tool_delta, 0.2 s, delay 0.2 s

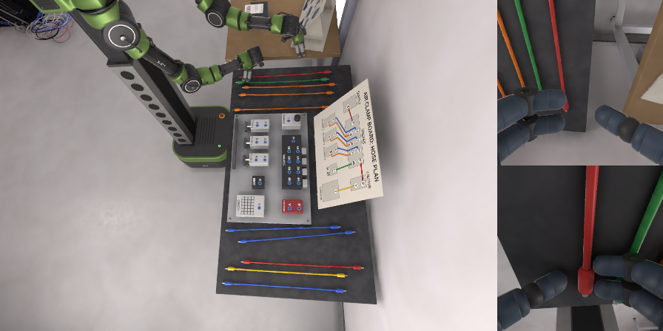R -160 1190 974, -34 94 -7, 8 -5 -100, 21, tips 0 -20 129, 12 19 130, -12 19 131. L 171 1072 1009, 33 94 -9, 12 6 99, 24, tips 0 21 130, 12 -20 131, -12 -20 131. Base. Camera 2014, -11 94 33, 99 11 0

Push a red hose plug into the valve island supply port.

R500500501500500500485t500508500i500493501m500492500 L500500500500500500501t500500500i500500500m500500500 B500500500
